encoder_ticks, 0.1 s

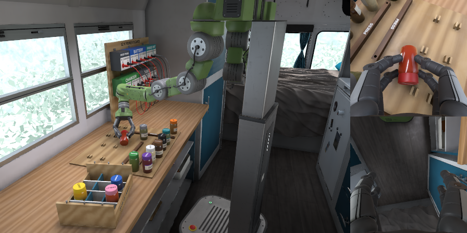R joints 80 -17 75 58 109 160 28, 151 -595 169, 0 0 -100, 100 2 0, 126, tips 18 -74 147, 18 74 147, -18 74 147, -18 -74 147. L joints -7 23 34 27 96 144 -15, 508 251 51, -38 48 -79, 78 62 0, 22, tips 19 18 145, 18 -20 145, -18 -26 146, -18 25 146. Torso joints 707. Base. Camera -350 1139 634, 48 -79 -37, -85 -52 0
2960,1859,2907,2708,3294,3868,2366,126,18,-74,147,18,74,147,-18,74,147,-18,-74,147,1966,2307,2438,2359,3139,3684,1876,22,19,18,145,18,-20,145,-18,-26,146,-18,25,146,707,0,0,2048

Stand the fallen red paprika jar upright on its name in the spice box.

2961,1859,2907,2708,3294,3868,2366,126,18,-74,147,18,74,147,-18,74,147,-18,-74,147,1973,2224,2585,2351,3093,3747,1787,0,19,3,139,18,3,135,-18,7,132,-18,-7,132,707,0,0,2048
